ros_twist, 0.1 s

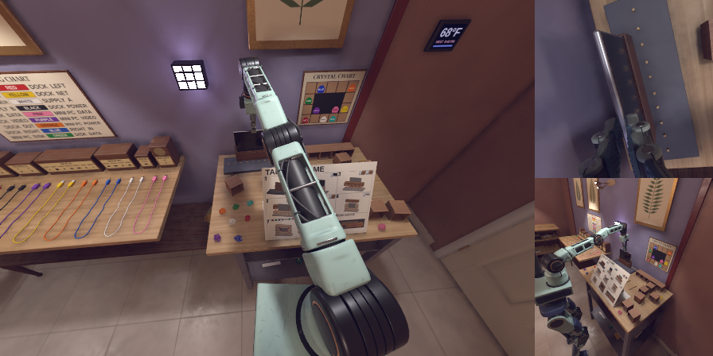R 753 225 226, 21 3 -98, -96 -16 -22, 8. Base. Camera 0 137 707, 67 2 -75, 3 -100 0

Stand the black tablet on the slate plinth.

twist: {linear: {x: 0.000, y: 0.000, z: 0.000}, angular: {x: 0.00, y: 0.00, z: 0.00}}
gripper: {position: 0.002}
cmd_vel: {linear: {x: 0.000, y: 0.000}, angular: {z: 0.00}}
